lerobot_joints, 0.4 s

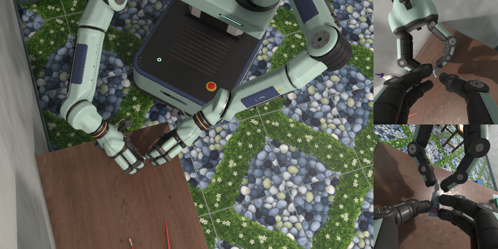R joints -5 82 11 35 -5 74 -73, 787 98 50, -2 71 -71, 63 56 54, 11, tips 0 -19 159, 15 15 160, -15 15 160. L joints 31 53 30 111 -14 -28 2, 747 130 71, 74 -47 -49, -65 -28 -71, 12, tips 0 18 177, 15 -17 178, -15 -17 178. Torso joints 456. Camera 1221 328 1697, -35 -9 -93, -46 88 9
{"right_j1.pos": -4.5, "right_j2.pos": 81.5, "right_j3.pos": 11.4, "right_j4.pos": 34.6, "right_j5.pos": -5.5, "right_j6.pos": 74.3, "right_j7.pos": -72.6, "right_grip.pos": 7, "right_thumb_x.pos": 0.0, "right_thumb_y.pos": -18.8, "right_thumb_z.pos": 159.1, "right_index_x.pos": 15.2, "right_index_y.pos": 14.5, "right_index_z.pos": 160.0, "right_middle_x.pos": -15.2, "right_middle_y.pos": 15.1, "right_middle_z.pos": 160.4, "left_j1.pos": 30.8, "left_j2.pos": 53.0, "left_j3.pos": 29.7, "left_j4.pos": 111.1, "left_j5.pos": -13.6, "left_j6.pos": -27.5, "left_j7.pos": 1.7, "left_grip.pos": 8, "left_thumb_x.pos": 0.0, "left_thumb_y.pos": 17.9, "left_thumb_z.pos": 176.6, "left_index_x.pos": 15.2, "left_index_y.pos": -17.4, "left_index_z.pos": 177.9, "left_middle_x.pos": -15.2, "left_middle_y.pos": -16.5, "left_middle_z.pos": 177.9, "t1.pos": 456.0}

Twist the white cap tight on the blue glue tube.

{"right_j1.pos": -4.5, "right_j2.pos": 81.5, "right_j3.pos": 11.4, "right_j4.pos": 34.6, "right_j5.pos": -5.5, "right_j6.pos": 74.4, "right_j7.pos": -72.6, "right_grip.pos": 0, "right_thumb_x.pos": 0.0, "right_thumb_y.pos": -9.8, "right_thumb_z.pos": 154.0, "right_index_x.pos": 15.2, "right_index_y.pos": 6.8, "right_index_z.pos": 156.0, "right_middle_x.pos": -15.2, "right_middle_y.pos": 7.6, "right_middle_z.pos": 156.3, "left_j1.pos": 37.4, "left_j2.pos": 56.8, "left_j3.pos": 37.9, "left_j4.pos": 111.1, "left_j5.pos": -7.3, "left_j6.pos": -25.4, "left_j7.pos": 13.6, "left_grip.pos": 8, "left_thumb_x.pos": 0.0, "left_thumb_y.pos": 18.2, "left_thumb_z.pos": 176.7, "left_index_x.pos": 15.2, "left_index_y.pos": -18.0, "left_index_z.pos": 177.8, "left_middle_x.pos": -15.2, "left_middle_y.pos": -16.3, "left_middle_z.pos": 177.9, "t1.pos": 456.1}
